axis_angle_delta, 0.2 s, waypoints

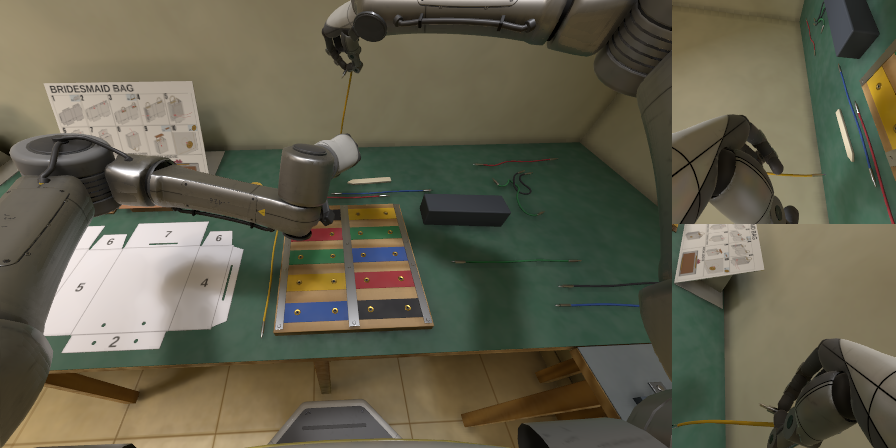R 798 -57 345, 37 -21 -90, 66 74 10, 0, tips 18 42 122, 19 58 123, 7 49 68, -11 46 60. L 638 -9 194, 71 30 -64, -51 84 -18, 23, tips 15 -23 122, 17 -78 123, 7 -47 81, -11 -43 72. Base. Head -2 49. Camera 135 -3 557, 66 -3 -75, -4 -100 0

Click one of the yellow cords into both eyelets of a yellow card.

right position: -3.3 -1.2 1.2; rotation: -0.35 -0.15 0.92 8.7; thumb: 0.0 0.7 -0.3; index: 0.1 -0.8 -0.4; middle: 0.0 -0.1 0.0; ring: 0.0 -0.1 0.1
left position: 0.4 -2.5 -2.2; rotation: 0.53 -0.46 -0.71 9.1; gripper: 2.3; thumb: 0.0 0.0 0.0; index: 0.0 -0.1 0.0; middle: 0.0 0.0 0.0; ring: 0.0 0.0 0.0
base: 0.0 0.0 0.0
